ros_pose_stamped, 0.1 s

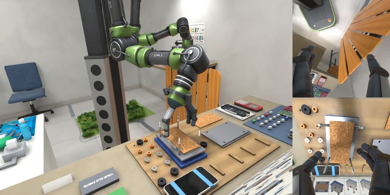R 354 -446 102, 0 0 -100, 67 74 0, 100, tips 0 -59 146, 12 58 147, -12 58 147. L 372 260 210, 1 0 -100, 38 92 0, 126, tips 0 75 145, 12 -74 147, -12 -74 147. Base. Camera 377 -976 429, -23 90 -37, 97 22 -7
right_pose: {position: {x: 0.3543, y: -0.4462, z: 0.1017}, orientation: {x: -0.361, y: -0.933, z: -0.001, w: 0.000}}
right_gripper: {position: 0.0998}
right_thumb: {thumb_x: 0.0000, thumb_y: -0.0589, thumb_z: 0.1455}
right_index: {index_x: 0.0115, index_y: 0.0579, index_z: 0.1471}
right_middle: {middle_x: -0.0115, middle_y: 0.0579, middle_z: 0.1472}
left_pose: {position: {x: 0.3716, y: 0.2603, z: 0.2098}, orientation: {x: 0.195, y: 0.981, z: 0.001, w: 0.002}}
left_gripper: {position: 0.1261}
left_thumb: {thumb_x: 0.0000, thumb_y: 0.0752, thumb_z: 0.1454}
left_index: {index_x: 0.0115, index_y: -0.0741, index_z: 0.1465}
left_middle: {middle_x: -0.0115, middle_y: -0.0741, middle_z: 0.1465}
base: {forward: 0.0000, left: 0.0000, turn_left: 0.000}

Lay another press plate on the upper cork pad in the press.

right_pose: {position: {x: 0.3695, y: -0.4356, z: 0.1461}, orientation: {x: -0.266, y: -0.964, z: -0.001, w: 0.001}}
right_gripper: {position: 0.1118}
right_thumb: {thumb_x: 0.0000, thumb_y: -0.0648, thumb_z: 0.1453}
right_index: {index_x: 0.0115, index_y: 0.0642, index_z: 0.1468}
right_middle: {middle_x: -0.0115, middle_y: 0.0642, middle_z: 0.1469}
left_pose: {position: {x: 0.3716, y: 0.2606, z: 0.2097}, orientation: {x: 0.195, y: 0.981, z: 0.001, w: 0.002}}
base: {forward: 0.0000, left: 0.0001, turn_left: 0.000}
